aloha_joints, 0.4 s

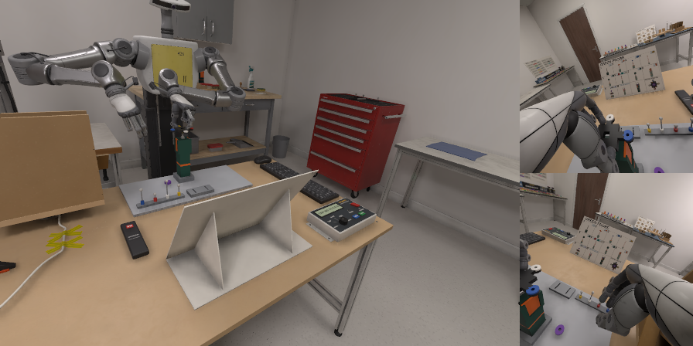R joints 30 75 -39 128 49 -58 68, 587 -304 254, 0 26 -97, 100 0 0, 18, tips 16 33 134, 25 68 135, 7 67 135, -11 43 71. L joints 65 9 -75 108 19 -115 124, 560 -134 249, 22 -18 -96, -88 -45 -12, 28, tips 15 -20 122, 17 -80 124, 7 -49 68, -11 -46 60. Torso joints 720. Base. Camera 1585 -525 557, -70 58 -42, 60 80 10
[1.128, 0.156, -1.302, 1.889, 0.334, -2.013, 2.171, 0.27, 0.015, -0.020, 0.122, 0.017, -0.080, 0.124, 0.007, -0.049, 0.068, -0.011, -0.046, 0.060, 0.522, 1.307, -0.675, 2.239, 0.859, -1.020, 1.179, 0.18, 0.016, 0.033, 0.134, 0.025, 0.068, 0.135, 0.007, 0.067, 0.135, -0.011, 0.043, 0.071, 0.720, 0.000, 0.000, 0.000]

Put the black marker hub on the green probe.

[1.151, 0.177, -1.361, 1.879, 0.376, -1.960, 2.232, 0.13, 0.015, -0.030, 0.120, 0.018, -0.069, 0.120, 0.007, -0.048, 0.068, -0.011, -0.046, 0.061, 0.521, 1.306, -0.675, 2.239, 0.858, -1.019, 1.179, 0.18, 0.016, 0.033, 0.134, 0.025, 0.068, 0.135, 0.007, 0.068, 0.135, -0.011, 0.043, 0.071, 0.721, 0.000, 0.000, 0.000]
